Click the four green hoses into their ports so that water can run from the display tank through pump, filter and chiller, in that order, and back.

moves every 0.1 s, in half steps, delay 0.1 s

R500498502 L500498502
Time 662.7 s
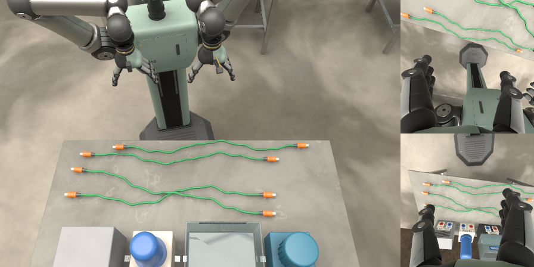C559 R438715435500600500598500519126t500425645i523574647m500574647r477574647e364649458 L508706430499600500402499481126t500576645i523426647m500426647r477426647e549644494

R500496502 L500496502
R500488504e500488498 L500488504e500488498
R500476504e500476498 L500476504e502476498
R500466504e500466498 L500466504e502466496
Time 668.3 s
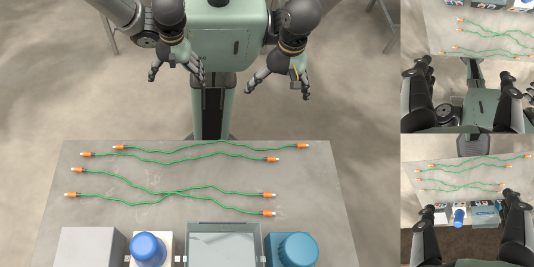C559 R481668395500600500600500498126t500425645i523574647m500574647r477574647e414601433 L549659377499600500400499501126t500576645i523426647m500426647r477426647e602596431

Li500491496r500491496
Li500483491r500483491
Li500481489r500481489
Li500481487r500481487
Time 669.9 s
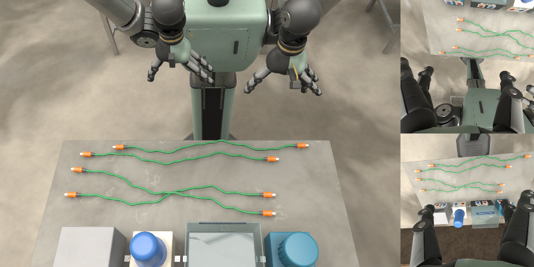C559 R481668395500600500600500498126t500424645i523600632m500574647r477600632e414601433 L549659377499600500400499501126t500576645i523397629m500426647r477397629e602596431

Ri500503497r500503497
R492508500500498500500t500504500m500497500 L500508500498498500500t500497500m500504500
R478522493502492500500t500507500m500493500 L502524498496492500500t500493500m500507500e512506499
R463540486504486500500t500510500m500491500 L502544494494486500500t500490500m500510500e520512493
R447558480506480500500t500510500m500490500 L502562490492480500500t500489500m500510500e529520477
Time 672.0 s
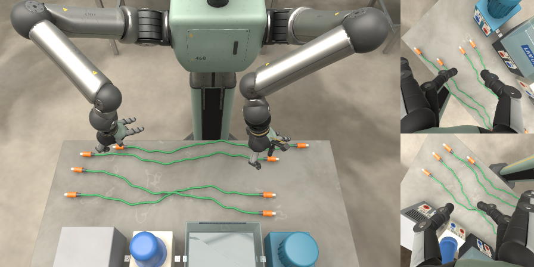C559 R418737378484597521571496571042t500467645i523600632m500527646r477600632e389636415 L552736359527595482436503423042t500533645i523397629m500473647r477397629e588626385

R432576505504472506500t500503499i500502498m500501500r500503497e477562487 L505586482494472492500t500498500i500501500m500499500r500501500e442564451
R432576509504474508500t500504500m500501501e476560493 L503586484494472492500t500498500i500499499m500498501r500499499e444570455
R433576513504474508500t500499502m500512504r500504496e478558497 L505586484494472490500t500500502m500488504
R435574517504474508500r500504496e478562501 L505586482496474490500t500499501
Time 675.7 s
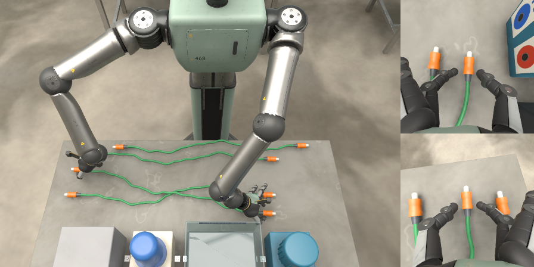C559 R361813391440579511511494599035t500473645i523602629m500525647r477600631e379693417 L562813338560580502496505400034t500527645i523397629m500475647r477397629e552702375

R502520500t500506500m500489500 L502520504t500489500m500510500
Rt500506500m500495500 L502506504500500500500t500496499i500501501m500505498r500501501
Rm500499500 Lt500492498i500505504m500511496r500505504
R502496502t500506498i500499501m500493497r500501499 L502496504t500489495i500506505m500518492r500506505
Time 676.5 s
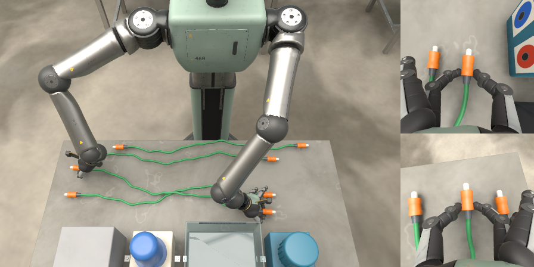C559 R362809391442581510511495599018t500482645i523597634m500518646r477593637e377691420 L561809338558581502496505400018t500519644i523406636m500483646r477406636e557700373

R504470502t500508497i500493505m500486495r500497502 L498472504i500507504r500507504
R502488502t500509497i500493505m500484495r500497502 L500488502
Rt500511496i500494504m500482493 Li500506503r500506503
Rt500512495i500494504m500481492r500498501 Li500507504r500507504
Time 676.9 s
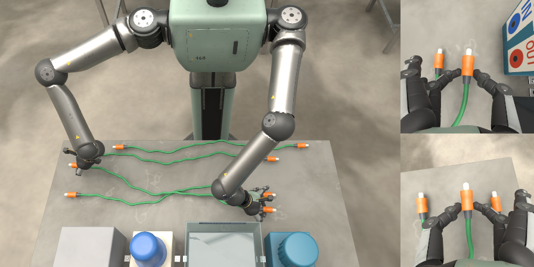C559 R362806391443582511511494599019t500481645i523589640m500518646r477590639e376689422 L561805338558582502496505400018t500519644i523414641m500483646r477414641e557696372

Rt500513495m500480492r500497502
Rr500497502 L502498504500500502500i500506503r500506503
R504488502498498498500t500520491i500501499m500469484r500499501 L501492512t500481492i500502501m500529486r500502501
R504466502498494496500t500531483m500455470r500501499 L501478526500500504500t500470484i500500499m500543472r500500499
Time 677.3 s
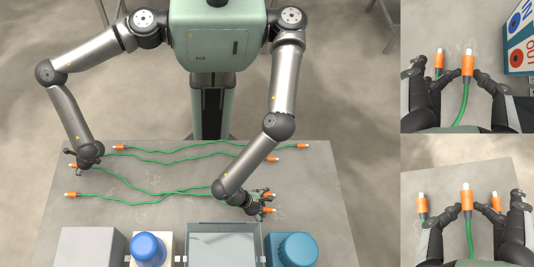C559 R362805391444582510510495599018t500482645i523585642m500517646r477587641e375689422 L560805339557582502496505400018t500519644i523420644m500483646r477420644e559695372

R508448500498486494500t500534479i500501499m500452464 L496462546500506506500t500466480i500500499m500547466r500500499
R514440499498476494500t500534480i500498501r500501499 L487448565500516506500i500501500m500547466r500501500e539434486
R520442499498468494500i500496502m500452464 L477444579500524506500i500501501r500501501e517426489
R520450499500464496500i500496502 L465448579500530506500i500501501r500501501e488432493
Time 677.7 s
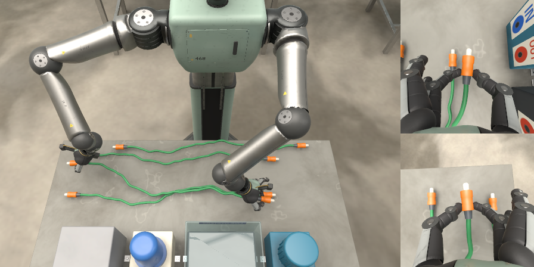C559 R365794390447585500494496600016t500483644i523585642m500517646r477585643e371683434 L557795351553585496485504401017t500517644i523421644m500483646r477421644e566682369

R518456497500462496500i500496502 L457454576502536504500e470438499
R518462493498462496500 L457460570502538502500e460452504
R520466491498462498500i500497501m500451464 L459464564502538502500e452452508
R523468489498460498500 L459468558502536504500e447456512
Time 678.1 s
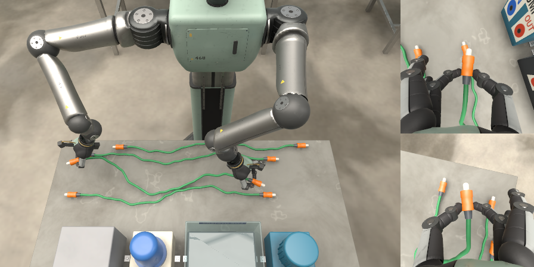C559 R369786388451586485466496594016t500483644i523581644m500517646r477585643e368679447 L547787365548586481458504409017t500517644i523421645m500483646r477421645e558670369

R523474487500460498500i500497501 L460472550500536502500e451470512
R521478483500462498500 L458476540500536502500e455482512
R521484475498462498500 L457484526500538502500e457484512
R521490471498462498500 L457490514500538502500e466490510
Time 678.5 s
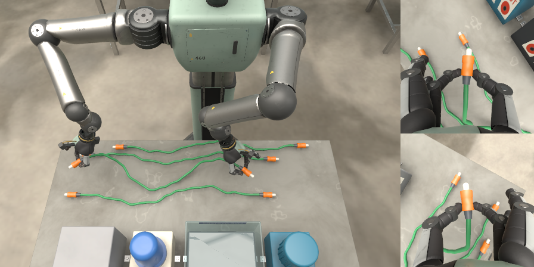C559 R373782383459587472440497580016t500483644i523578645m500517646r477585643e367678457 L537782373540586469434503425017t500517644i523421645m500483646r477421645e548664372

R519494467498462498500 L456494502500536502500e470494511
R520498461498460500500 L456500490500536502500e480500507
R520504457498460500500 L457506478498538500500e490510502
R522510453498460500500 L457512466498538500500
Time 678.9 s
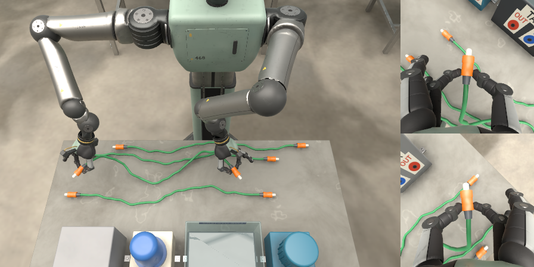C559 R377782375469587461420498559016t500483644i523578645m500517646r477585643e367678459 L527782371529586459416502446017t500517644i523421645m500483646r477421645e544665373

R520516447498462500500 L456518454498538502500e502514498
R521520443498462500500 L454522444496538502500e525534489
R521524441498462500500 L457526438496538502500e541550482
R521526439496462500500 L457528436496538502500e547548484
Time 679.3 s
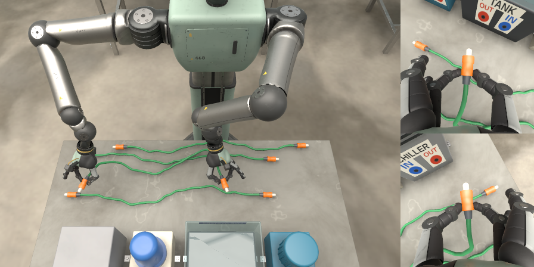C559 R381787362482586453406499534016t500483644i523578645m500517646r477585643e367679452 L517787359516585450404502472017t500517644i523421645m500483646r477421645e548671372

R521530435496462500500 L457534432494538502500e553560488
R519536433496462500500 L459540432494534502500e559568489
R517548437496468498500 L467550434494528502500e552574496
R511558442494478500500 L478560443494518504500e540574504
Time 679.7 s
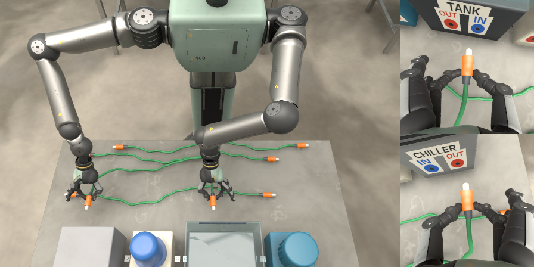C559 R385796347496585448400500508016t500483644i523578645m500517646r477585643e370682438 L507796344503583445400501496017t500517644i523421645m500483646r477421645e558685370

R506560452494488500500 L492560454494510502500e528566507
R504546460 L498544462496504502500e512542507
R503526470498500500500 L501526472e504522504
R503510482 L501512484e504514502
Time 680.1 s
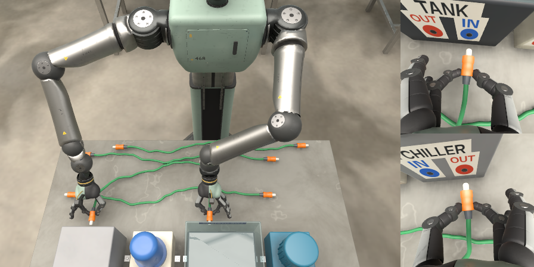C559 R386807337499584445400501502016t500483644i523578645m500517646r477585643e374688426 L506806334500582443400500501017t500517644i523421645m500483646r477421645e562695371

R500500490 L502502492e508514502
L502498496e510514502
R502496498 L502498498e508510502
hold
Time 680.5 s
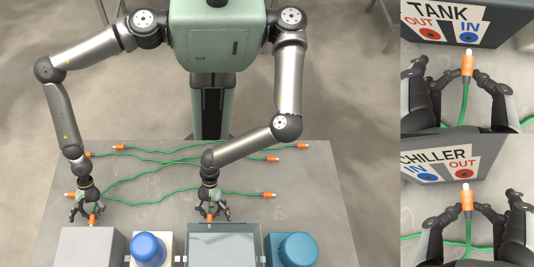C559 R386807335499584445400500502016t500483644i523578645m500517646r477585643e375689424 L506807333500582443400500501017t500517644i523421645m500483646r477421645e564697371

hold
hold
hold
R502502492500502500500t500532482m500452465 L502500490498498500500
R505506480t500530484m500454468 L503504476t500468482i500501500r500501500
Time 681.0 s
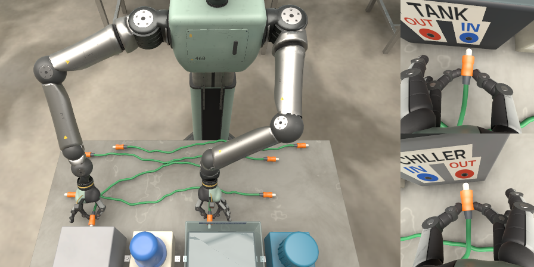C559 R386807335499584445400500503016t500483644i523578645m500517646r477585643e375689423 L506807332500582443400500500017t500517644i523421645m500483646r477421645e564697372

R505506476500502500500t500529485m500456470 L503504474
R505502482t500528486m500456471 L503500478t500469482m500547467
R503498488m500457472 L503496486
R502496490t500527486 L503496488
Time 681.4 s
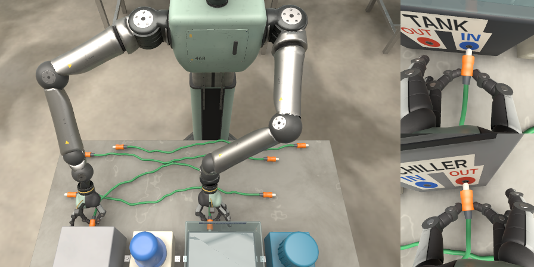C559 R386809330498584445400501504017t500483644i523578645m500517646r477585643e377691420 L506808327500582442400500500017t500517644i523423645m500483646r477423645e563697372

R501494486t500527487m500458473 L503498486
R503494480 L503498482
R503494474 L503498476
R503494468 L505498468498498500500
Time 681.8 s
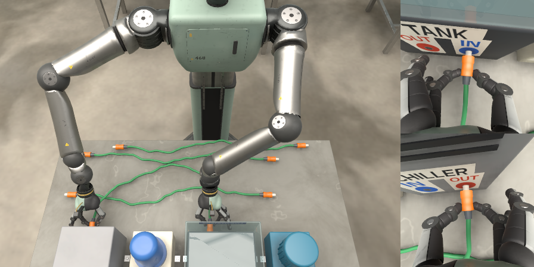C559 R386808328498584446400501504017t500483644i523578645m500517646r477585643e379691417 L506807325500582443400500500017t500517643i523423645m500483646r477423645e563697372

R505496468t500526487m500459474 L505500468
R506492462 L508498462
R506492454t500527486m500460476 L508498454
R506492450m500459475 L508498448t500468482m500548466
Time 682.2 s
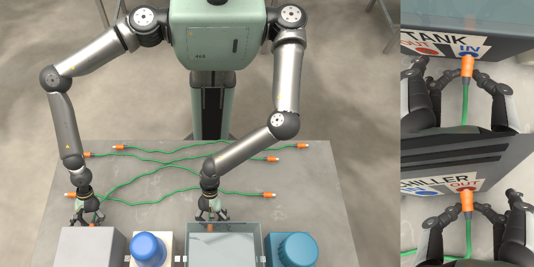C559 R386808325498584446400500504017t500483644i523578645m500517646r477585643e380692414 L506808323500582443400500500016t500517643i523423645m500483645r477423645e562698372

R506492454t500528486 L510498450
R506492456m500458474 L510500458
R503494470 L507500472
R503496486 L507500486
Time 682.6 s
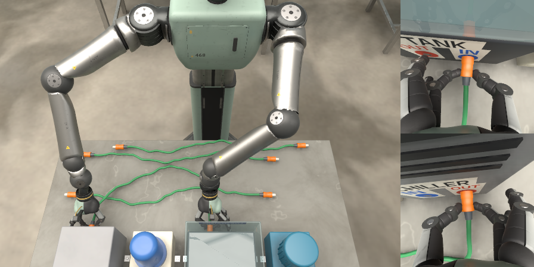C559 R386808325498585447400500504017t500483644i523578645m500517646r477585643e381692414 L506807322500582443400500500016t500517643i523423645m500483645r477423645e562698372

R502498498 L504500498
R502498506 L504498506
R502498506 L504498506
hold
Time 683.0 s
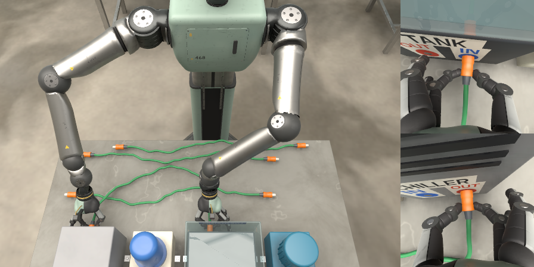C559 R386808325498584446400500504017t500483644i523578645m500517646r477585643e379691416 L506807322501581442400500499016t500517643i523423645m500483646r477423645e562697371

hold
R504500500t500515494m500476490r500502499 L504500502t500482493m500528487
Rt500501500m500499500r500501500 Lt500499500m500501500
Rt500499500m500500501 L502500500t500501500m500500501
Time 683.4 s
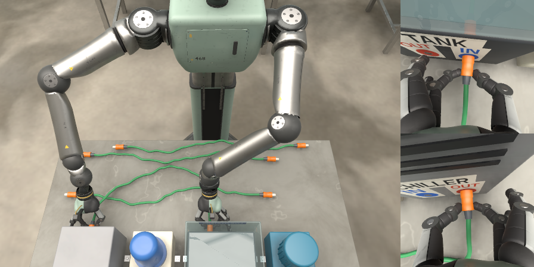C559 R386808326498584445400501504018t500483644i523578645m500518646r477585643e379691417 L506807322501581442400500499017t500518644i523423645m500483646r477423645e562697372

R502500500m500500499 Lm500500499
Rt500499499m500499499r500499500 L502500500t500500499m500500499
R502496502i500502499m500500499r500501500 L502496500t500501499i500498499m500499499r500498499
R502478508t500495500i500506497m500504500r500503498 L502480508t500505500i500497499m500495500r500497499
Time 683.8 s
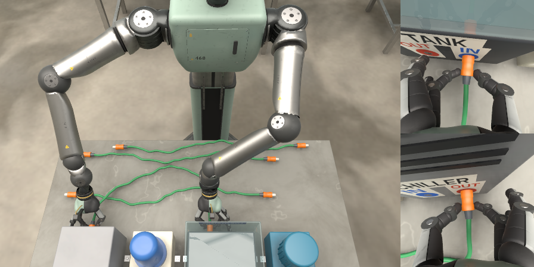C559 R386808325498584445400501504022t500481644i523578645m500520646r477584643e379692417 L506807322501581442400500499022t500520644i523423645m500481646r477423645e562697372

R501458518t500491501i500515492m500507500r500511493 L503460518t500508500i500488494m500493500r500488494
R501440530500506502500t500492501i500517490r500511492 L507440530500496502500t500507501i500486492r500486492
R498432538500512502500t500495501i500515490m500503500r500510493 L512432537502490500500t500504501i500486492r500486492
R494440538502522500500i500510492e483470533 L524444539504480500500i500488492m500499501r500488492
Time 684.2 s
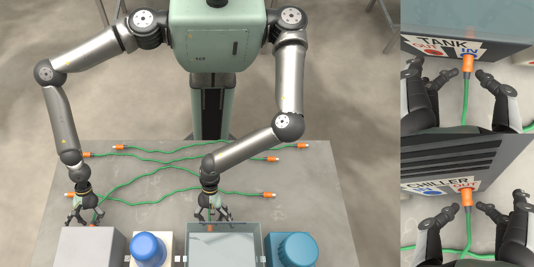C559 R386801329497584446400500506033t500474645i523591638m500525646r477593637e375687422 L507800325501581442400500498033t500526644i523413640m500475646r477413640e565693370

R488456536504532500500i500507494r500505496 L534458538504470498500i500490493r500490493
R487472531504536500500 L541474534504466498500i500493494r500493494
R487482529504536500500r500504497 L541484530506464500500e486500501
R487486529504536500500r500504497 L543490530506464500500e480486499
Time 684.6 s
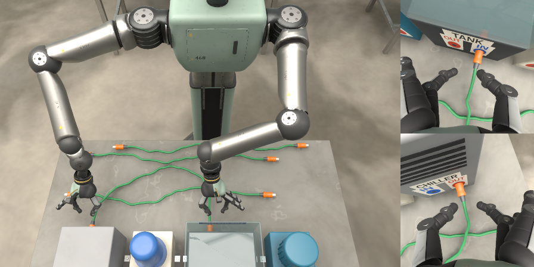C559 R383791337484585450404499530036t500472645i523601630m500526647r477598634e372682430 L514790334514583446403500476036t500528645i523399631m500474647r477399631e566691370

R489486528504536500500i500501499r500504496 L543488530506464500500e478480499
R489486528504536500500r500503497 L543490530506464500500e480478499
R489488528504536500500r500504497 L543492528504464500500e482480499
R489492526502536500500 L543494526504464500500e484480499
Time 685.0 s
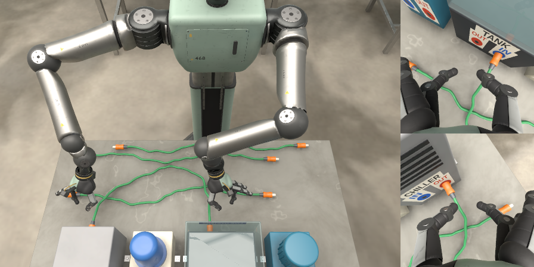C559 R380789343471586458416499554036t500472645i523602629m500526647r477599632e372681429 L523788341526586455413501451036t500528645i523398629m500474647r477398629e563686369

R489496526502536500500r500503497 L543496526504464500500e488482499
R487498525502536500500r500501499 L545496526502464500500e490482500
R487498523502536500500 L545498526502466498500e490484500
R487500523502536500500 L543500524502466498500e492486500
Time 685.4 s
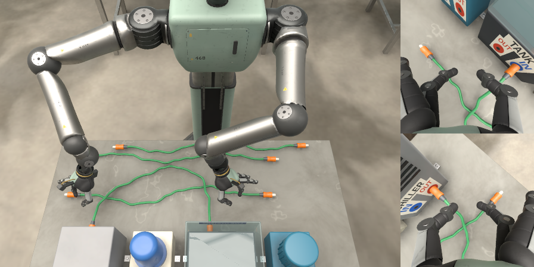C559 R376788348462587468434498575036t500472645i523602629m500526647r477603629e373682425 L533788346537586465429502429036t500528645i523398629m500474647r477398629e562681369

R487502523502536502500 L543502524502464500500e494486500
R489504522502536502500 L543506524502464500500e494484500
R487506519502536502500 L543508522502464498500e496490500
R487510521500536504500 L543510522500464496500e494498500
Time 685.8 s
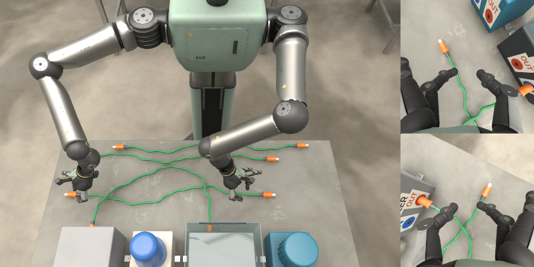C559 R373789353454587480456497590036t500472645i523602629m500526647r477603629e376683419 L542789351545586478450503413036t500528645i523398629m500474647r477398629e562678369

R487512521500536504500e520514465 L545512522500466496500e496494502
R485514521502536504500 L545514520500466496500e496500500
R485516519502536506500 L545518518500464496500e506512500
R485526519502534508500 L545528520500468492500e506528502
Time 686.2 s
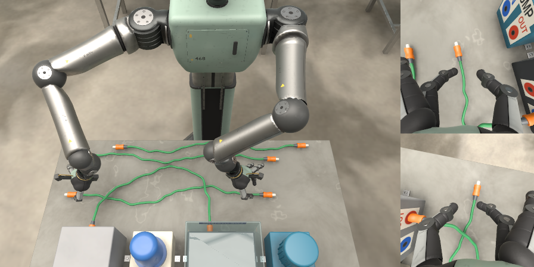C559 R369792358448585494481496598036t500472645i523602629m500526647r477603629e380686413 L551792355552585490475504403036t500528645i523398629m500474647r477398629e562678369

R485528515500528508500 L543530516500472492500e494528502
R485532511500520508500 L531534513500480492500e480524505
R488530509500512508500 L522528507498490492500e474528505
R492522506500506506500 L512522505498496494500e480524505
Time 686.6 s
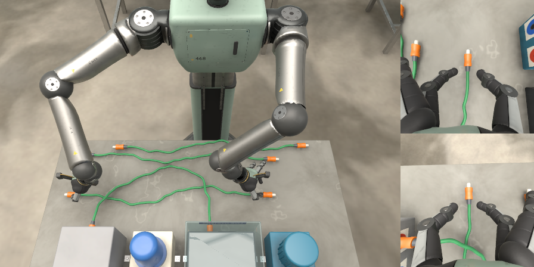C559 R366799360443582504500495600036t500472645i523602629m500526647r477603629e385691407 L559799358558582501493505400036t500528645i523398629m500474647r477398629e560684369

R498514504500502504500 L508514504500500496500e486520503
R502504502500500504500 L504506502500500498500
R502500502
hold
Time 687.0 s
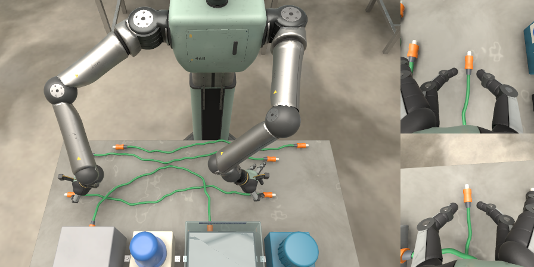C559 R365802361440580505502495600036t500472645i523602629m500526647r477603629e386693406 L560802359560580501494506400036t500528645i523398629m500474647r477398629e558686370

R502498502
hold
hold
R490516504 L514518501500498500500
R480536505500500502500 L524538499
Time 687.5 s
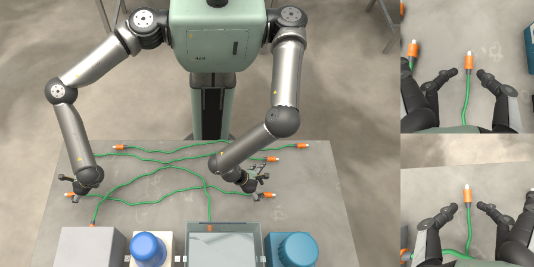C559 R364804361440580505502495600036t500472645i523602629m500526647r477603629e386694406 L561803358560580501495505400036t500528645i523398629m500474647r477398629e559687370

R478552507 L526552499500496500500
R484554505500500502500t500502500m500498500 L518554499t500499500m500503500
R490548506t500506500m500495500 L512548501t500495500m500506500
R498536504t500509500m500492500 L504536502t500492500m500509500
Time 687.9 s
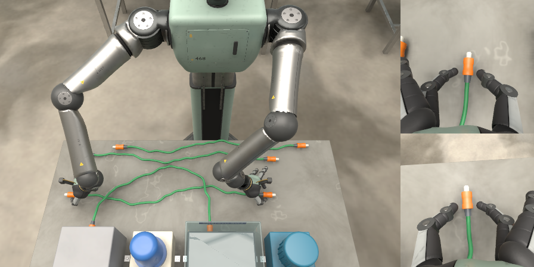C559 R359815362439579506502494600033t500474645i523602629m500524646r477603629e390701404 L565815358560580503497506400033t500526645i523398629m500476647r477398629e558696372

R502518502t500510500m500490500 L502518504t500489500m500506499
Rt500506500m500495500 Lt500496500m500506499
Rt500503500m500499500 Lm500502500
R502496504t500505498i500499501m500493497r500498501 L500494502t500497499i500501501m500508498r500501501
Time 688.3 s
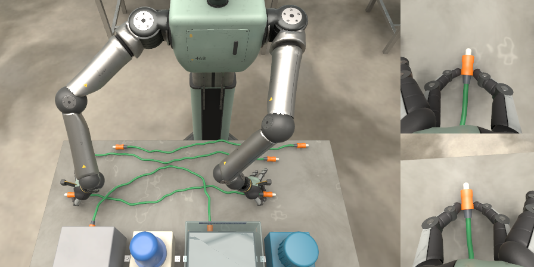C559 R359817362439579505502495600021t500480646i523602629m500519647r477603629e391702403 L565817358560580502497505400022t500520645i523398629m500481647r477398629e558698373

R506472504500500498500t500509496i500496503m500485494r500494505 L498472500500500502500t500492497i500506505m500515494r500506505
R508448502500500496500t500511495i500494505m500482493r500494505 L496450500500498504500t500487495m500520491
R510442502500500494500t500506497i500494505m500489496r500494505 L496444502500498506500t500491497i500506505m500512495r500506505
R508452502t500505498i500494505m500492497r500494505 L496456504500500506500t500495498i500506505m500507498r500506505
